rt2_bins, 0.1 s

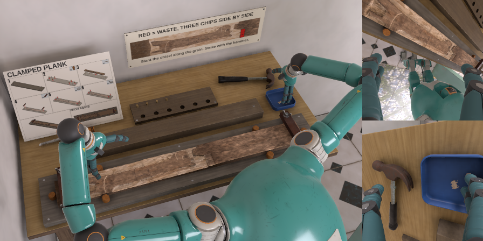R 474 -537 32, 35 -13 -93, -87 31 -37, 126, tips 0 -75 145, 12 76 146, -12 74 147. L 448 330 261, 2 -42 -91, 14 -90 42, 126, tips 0 75 145, 12 -74 147, -12 -75 147. Base. Camera -308 624 1376, 51 -39 -77, -61 -80 0

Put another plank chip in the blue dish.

0 129 125 127 133 131 128 0 128 128 128 128 128 128 128 128 128 128 128 128 128 128 128 0 128 128 128 128 128 128 128 128 128 128 128 128
